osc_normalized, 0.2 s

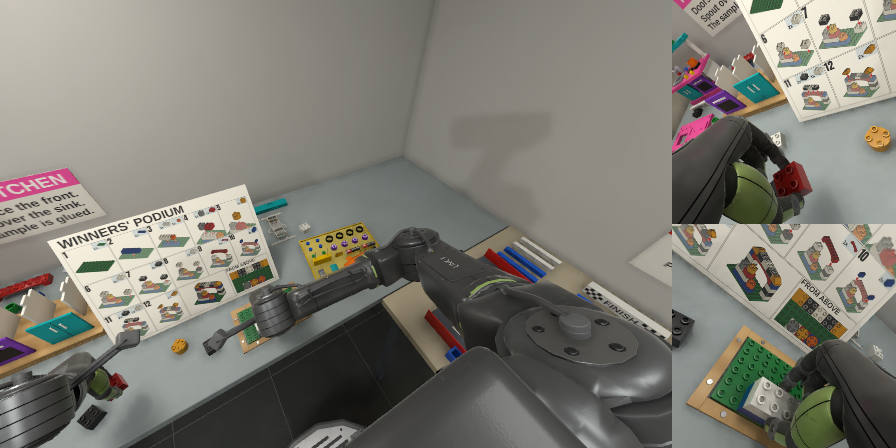R 425 -31 824, -1 0 -100, 100 1 -1, 14, tips 15 26 124, 16 66 125, 7 45 62, -10 43 56, -22 42 51. L 412 270 892, 0 1 -100, -91 -42 -1, 14, tips 15 -26 124, 16 -66 125, 7 -45 62, -10 -43 56, -22 -42 51. Base. Camera 91 -39 1441, 62 -36 -70, -50 -87 0

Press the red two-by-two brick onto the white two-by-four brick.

[0.009, 0.009, 0.048, 0.012, -0.011, 0.001, 1.00, -0.021, -0.184, 0.081, -0.024, 0.173, 0.084, 0.000, 0.000, 0.000, 0.000, 0.000, 0.000, 0.000, 0.000, 0.000, 0.005, -0.001, -0.002, 0.000, 0.000, 0.000, 0.99, 0.000, 0.000, 0.000, 0.000, 0.000, 0.000, 0.000, 0.000, 0.000, 0.000, 0.000, 0.000, 0.000, 0.000, 0.000, 0.000, 0.000, 0.000]
